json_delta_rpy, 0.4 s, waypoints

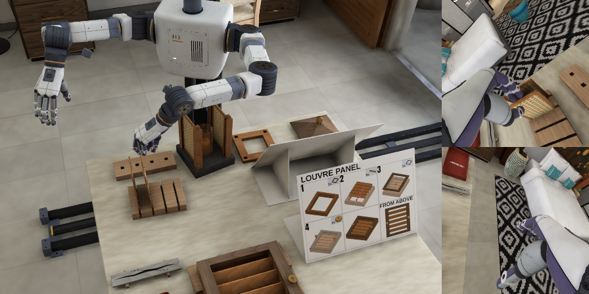R 668 -272 1132, 0 0 -100, 100 0 0, 96, tips 15 -12 123, 21 106 124, 4 106 125, -13 107 122, -28 104 102. L 655 3 1004, 1 -2 -100, -47 88 -2, 15, tips 15 -32 124, 24 -62 126, 6 -62 125, -10 -40 66, -22 -39 60. Base. Camera 1735 462 2125, -71 -14 -69, -21 98 2

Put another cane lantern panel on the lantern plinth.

{"right": {"position": {"x": -0.3, "y": -0.1, "z": 0.0}, "thumb": {"thumb_x": 0.0, "thumb_y": 0.1, "thumb_z": 0.0}}, "left": {"position": {"x": 27.9, "y": -16.7, "z": -26.9}, "rotation": {"roll": 0.2, "pitch": 0.0, "yaw": -1.2}, "thumb": {"thumb_x": 0.1, "thumb_y": 0.1, "thumb_z": 0.0}, "index": {"index_x": 0.0, "index_y": -0.1, "index_z": 0.0}, "middle": {"middle_x": 0.0, "middle_y": -0.1, "middle_z": 0.0}, "ring": {"ring_x": 0.0, "ring_y": -0.2, "ring_z": -0.4}, "little": {"little_x": 0.1, "little_y": 0.1, "little_z": 0.0}}}
